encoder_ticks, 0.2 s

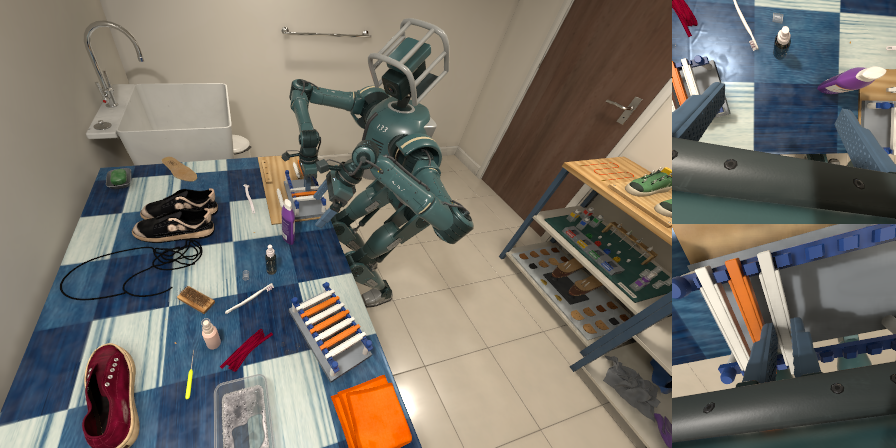R joints 100 11 -100 100 -82 80 -92, 383 31 835, 0 1 -100, 1 -100 -1, 15. L joints 94 83 -63 117 92 -90 24, 428 369 1015, 50 -8 -86, -18 -98 -1, 110. Torso joints 267. Base. Camera 622 1001 1594, -27 -67 -69, -96 28 10
3183,2168,910,3189,1118,2956,999,15,3115,2995,1331,3384,3092,1029,2326,110,267,0,0,2048

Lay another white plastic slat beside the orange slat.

3175,2165,903,3187,1109,2948,1001,11,3114,2995,1331,3383,3092,1029,2325,110,267,0,0,2048
